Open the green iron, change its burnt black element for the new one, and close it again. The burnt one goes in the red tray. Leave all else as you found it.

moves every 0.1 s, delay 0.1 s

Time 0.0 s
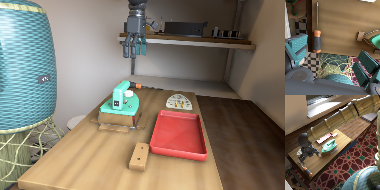C518 R494527457500600500468500405112e422410381

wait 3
R500501500e503495502
Re505492503
Re506490503
Re506490504
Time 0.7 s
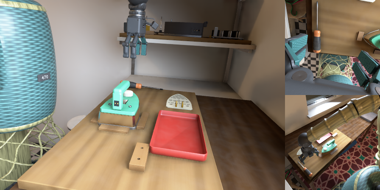C518 R494527457500600500468500405112e423408381

Re507488504
Re508486505
Re508485506
Re509485506
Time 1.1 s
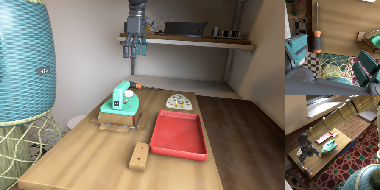C518 R494528457500600500468500405112e426403383

Re509485506
Re509485507
Re509485507
Re509485507
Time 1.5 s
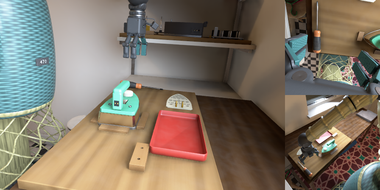C518 R494528457500600500468500405112e430397386

Re509486507
Re509486507
Re509486508
Re508488507
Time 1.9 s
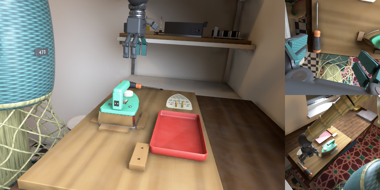C518 R494528457500600500468500405112e434391389

R500499500e507490505
Re505492504
hold
Re502496502
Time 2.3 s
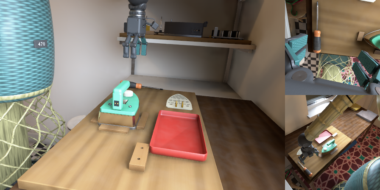C518 R494527457500600500468500405112e437386391

hold
hold
hold
hold
